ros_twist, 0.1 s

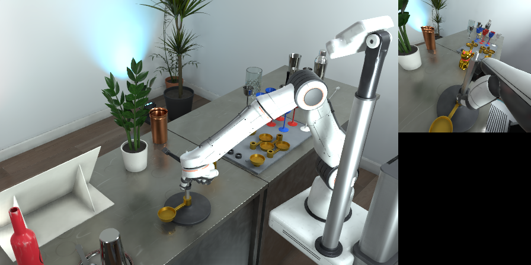R 456 356 132, 38 12 -92, 35 -94 2, 11, tips 23 43 177, 22 87 178, 10 64 89, -14 61 79, -31 59 72. Base. Camera -532 1072 1115, 67 -52 -53, -61 -79 0

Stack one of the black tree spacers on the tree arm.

twist: {linear: {x: 0.000, y: -0.004, z: -0.110}, angular: {x: 0.00, y: 0.00, z: 0.00}}
gripper: {position: 0.000}
thumb: {thumb_x: 0.000, thumb_y: 0.000, thumb_z: 0.000}
index: {index_x: 0.000, index_y: 0.000, index_z: 0.000}
middle: {middle_x: 0.000, middle_y: 0.000, middle_z: 0.000}
ring: {ring_x: 0.000, ring_y: 0.000, ring_z: 0.000}
little: {little_x: 0.000, little_y: 0.000, little_z: 0.000}
cmd_vel: {linear: {x: 0.000, y: 0.000}, angular: {z: 0.00}}
